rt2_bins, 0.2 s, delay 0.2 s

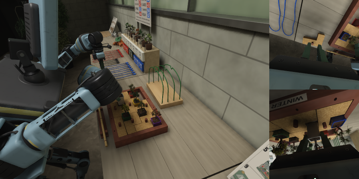R 447 99 103, 64 -1 -77, 1 100 0, 42. L 407 360 190, 0 -2 -100, 13 -99 2, 23. Base. Camera 378 -584 601, 21 80 -56, 95 -31 -8

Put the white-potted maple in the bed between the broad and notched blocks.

0 128 128 124 128 128 128 181 128 128 128 128 128 128 203 128 128 128
